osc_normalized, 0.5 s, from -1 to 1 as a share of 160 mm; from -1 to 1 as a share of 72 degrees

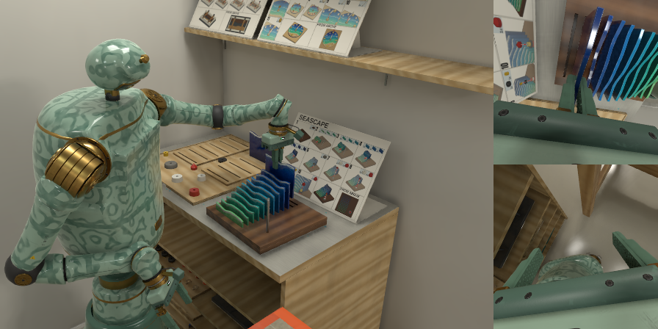R 249 -142 774, 49 -1 -87, -1 -100 0, 110. L 473 344 1042, 0 0 -100, -69 -72 0, 6. Base. Camera 578 -1115 1707, -13 90 -41, 99 15 1

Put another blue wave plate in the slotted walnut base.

[0.000, 0.000, 0.000, 0.000, 0.000, 0.000, -1.00, 0.011, -0.022, -0.061, -0.003, -0.004, 0.000, 0.99, 0.000, 0.000, 0.000]
